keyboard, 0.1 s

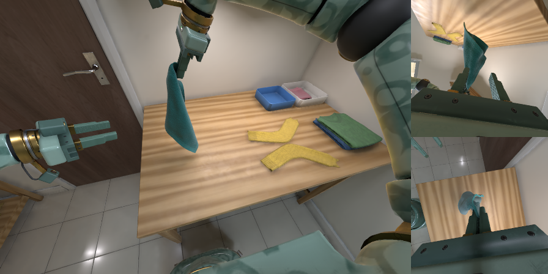R -74 177 405, -40 91 10, -24 -21 95, 3. L -265 269 259, 69 34 64, -68 0 74, 46. Base. Head -14 49. Camera 509, 0 75 66, 100 0 0

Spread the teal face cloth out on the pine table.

R> x3
